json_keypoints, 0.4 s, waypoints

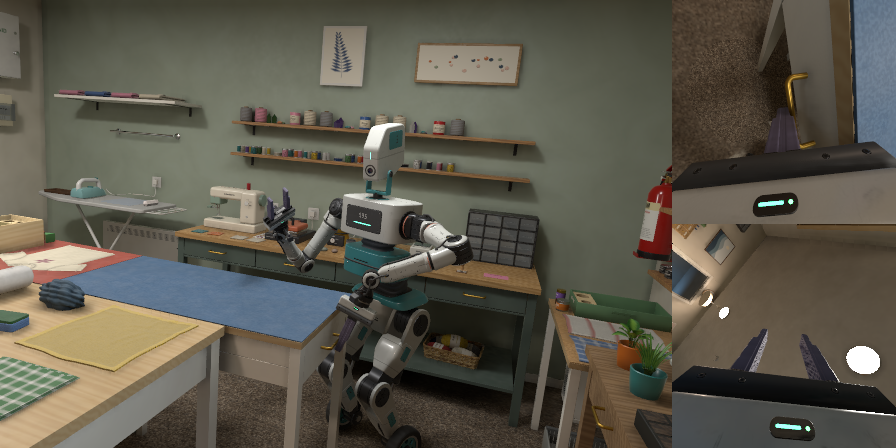R 504 -107 500, 49 57 66, -85 12 52, 60. L 485 274 37, 29 -19 -94, 45 -84 31, 0. Base. Camera 1538 1366 724, -66 -73 -17, -75 66 8
{"right": {"points": [445.8, -175.1, 420.5, 538.2, -111.9, 479.5, 470.1, -102.2, 521.1]}, "left": {"points": [450.0, 296.7, 149.8, 489.2, 265.5, 40.3, 480.1, 282.2, 34.1]}, "base": [0.0, 0.0, 0.000]}

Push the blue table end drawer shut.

{"right": {"points": [446.2, -174.1, 420.5, 538.7, -110.9, 479.4, 470.6, -101.4, 521.2]}, "left": {"points": [450.0, 296.9, 149.6, 489.4, 265.0, 40.4, 480.2, 282.1, 34.0]}, "base": [0.0, 0.1, 0.000]}
